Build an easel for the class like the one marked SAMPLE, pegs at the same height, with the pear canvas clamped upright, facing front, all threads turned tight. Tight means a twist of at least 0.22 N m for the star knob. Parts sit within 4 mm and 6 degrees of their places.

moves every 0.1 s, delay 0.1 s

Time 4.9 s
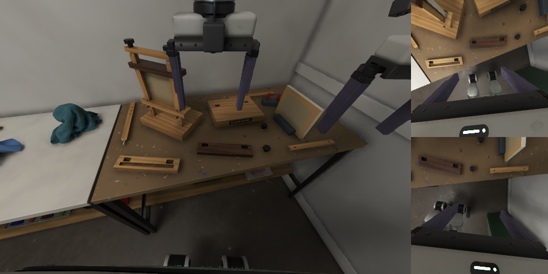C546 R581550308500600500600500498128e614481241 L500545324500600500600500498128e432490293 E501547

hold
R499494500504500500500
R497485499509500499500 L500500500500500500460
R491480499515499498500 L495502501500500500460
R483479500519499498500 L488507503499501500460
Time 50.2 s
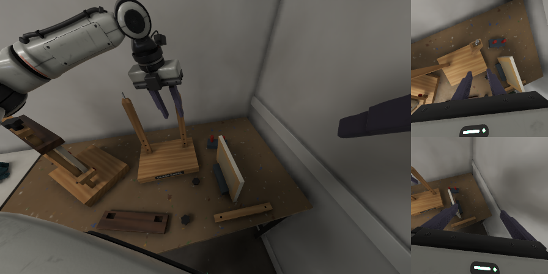C545 R557524279518576562596500472128e598473183 L473567351515598510599486494044e397523308 E516545

L563512513501515497500e549501520
L559522518506515499500e546503515
L552531522509515501500
L545539526512514503500
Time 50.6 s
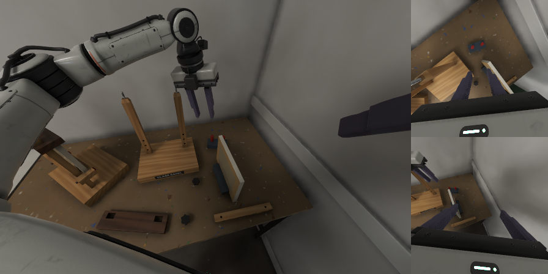C545 R557523279518576562596500472128e598473183 L499573357519598508594484471044e419523317 E516545

L538546530513513503500
L531550532513512504500
L524553532511509504500
L517555530508506502500e528523499
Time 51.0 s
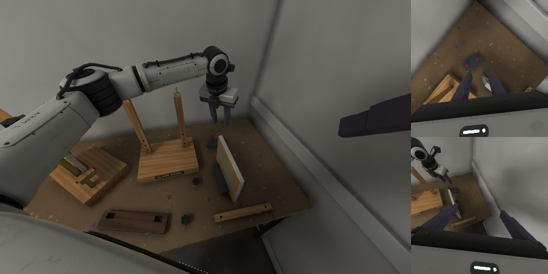C545 R557523279518576562596500472128e598473183 L515593369516597520587496451044e437531320 E516545

L511553526505503501500
L505545519
L502533511
L500517506
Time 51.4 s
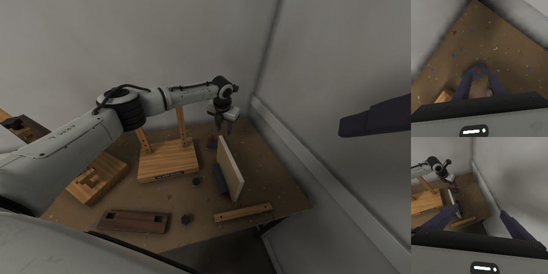C545 R557523279518576562596500472128e598473183 L520614378515596524585500448044e449541318 E516545

hold
hold
hold
L499500500
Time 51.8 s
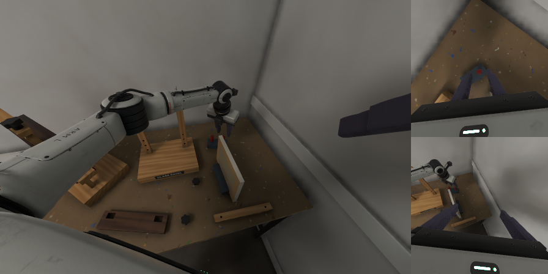C545 R557523279518576562596500472128e598473183 L520616379515596524585500448044e450543318 E516545

L499501500
L500508501
L501517502
L502521503
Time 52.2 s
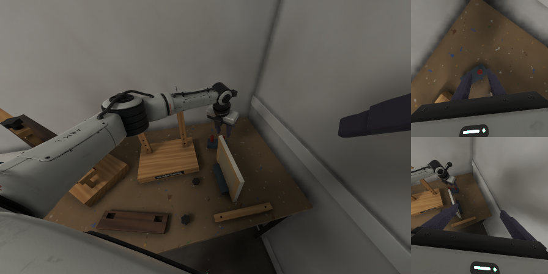C545 R557523279518576562596500472128e598473183 L520618379515596525585500448044e450544318 E516545

L502522504
L502523503
L502521503501500500500
L501514502
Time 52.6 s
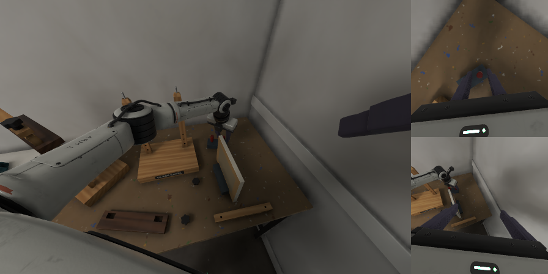C545 R557523279518576562596500472128e598473183 L521628380515596524585500448044e454549316 E516545

hold
hold
L500500500500500500460
L501500500500500500460
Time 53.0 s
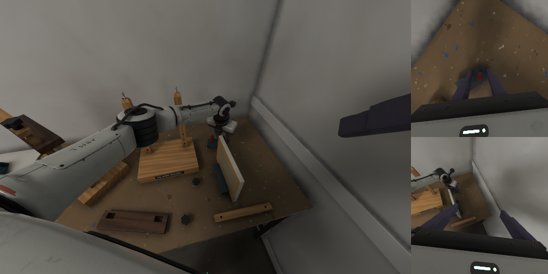C545 R557523279518576562596500472128e598473183 L521631381515596525585500448044e456551315 E516545

L501500500500500500460
hold
hold
L500500500500500500477
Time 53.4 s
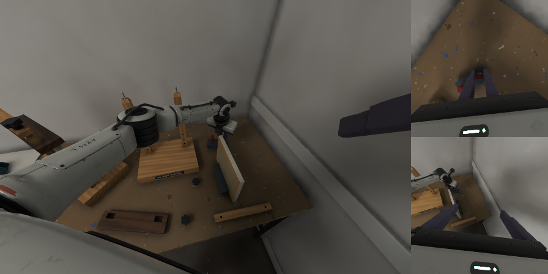C545 R557523279518576562596500472128e598473183 L521631381515596525585500448017e456551315 E516545

hold
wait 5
L500488500
L500477500e492486504
L500471500501502500500e491482506
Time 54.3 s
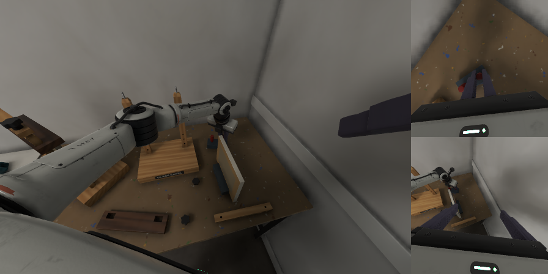C545 R557523279518577562596500472128e598473183 L521627381515595525585500448016e455550315 E516545

L498469501502505501500
L496461503505511503500
L492455504508518505500
L488456501511522507500
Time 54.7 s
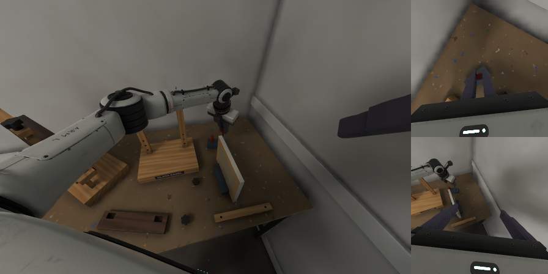C545 R557524279518577562596500472128e598473183 L520612382516594529578506438016e450542318 E516545

L485462498512523508500
L482471494513524509500e466481502
L480479490513524510500e465481499
L478488486514524512500e464486497
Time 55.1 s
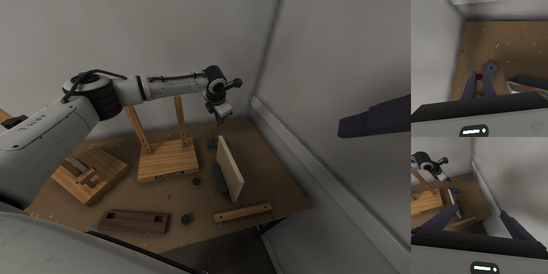C545 R557524279518577562596500473128e598473183 L513597380517589542550529418016e436533320 E516545

L478495482515523513500
L478503478516522514500
L477509475516521516500
L477514473516519517500
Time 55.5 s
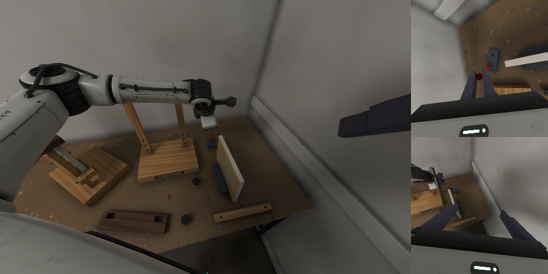C545 R557523279518577562596500473128e598473183 L503596372516581557512555417016e421529318 E516545

L477517473516517518500
L476521473517516520500
L477523473517514522500
L478523475517512523500e514511504
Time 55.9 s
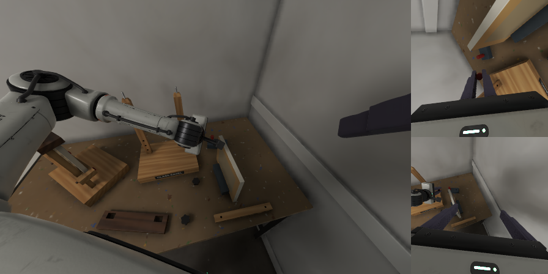C545 R557523279518577562596500473128e598473183 L492603360511568572473572436016e415531316 E516545

L478522477517511523500e522512505
L478520481516509524500
L480518485516507525500e527526503
L482514491515505526500e524532500
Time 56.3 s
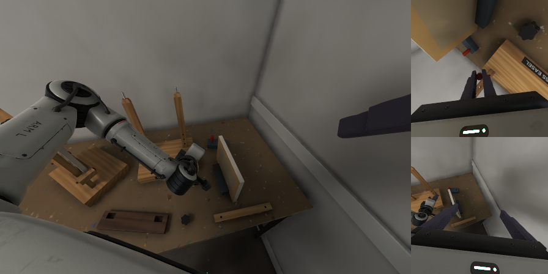C545 R557524279518576562596500472128e598473183 L483613350502551586439569461016e422536318 E516545

L483510497514503526500e516533497
L485506506512501523500e507529495
L488503512510501519500e499524494
L491500518506500512500e491514495
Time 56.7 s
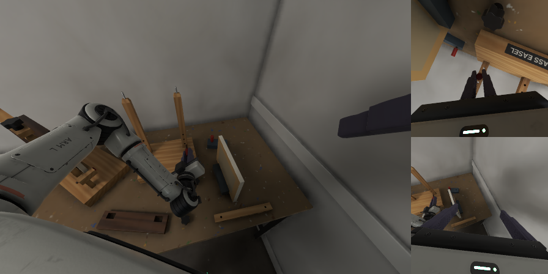C545 R557524279518576562596500472128e598473183 L476617351491531595416548476016e430550317 E516545

L493499520502500505500e486504497
L496499513e490501498
L499500504
L501500500500500500500
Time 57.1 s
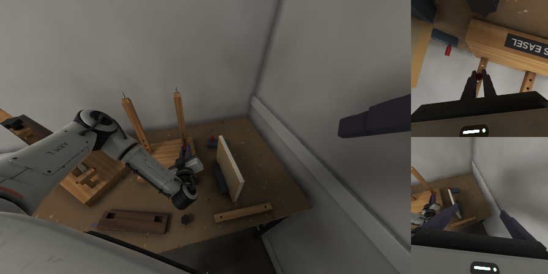C545 R557524279518576562596500472128e598473183 L474616357489527596412542478016e425553316 E516545

hold
L500500500
L499501502501501500500
L499501504501502500500e493503498
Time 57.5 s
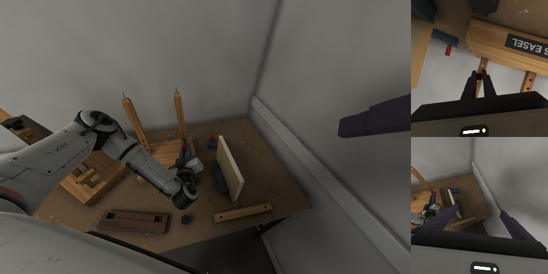C545 R557523279518576562596500472128e598473183 L474616357489527596412542478016e425554316 E516545

L499501504e490505497
L498500505e492504497
L498500505e493503497
L499500505e493504497
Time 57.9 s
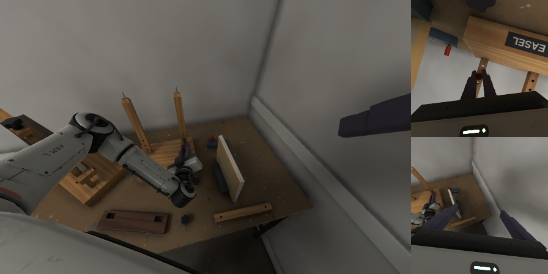C545 R557523279518576562596500472128e598473183 L473617359490526596412542480016e422555315 E516545

L499500505e493504497
L499500505e494503498
L499500505e496501499
L499500505
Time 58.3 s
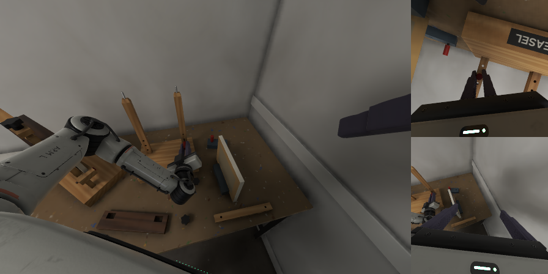C545 R557523279518577562596500472128e598473183 L473617361490526596412542480016e420556313 E516545

L499500506
L499500506
L499500506
L499500505
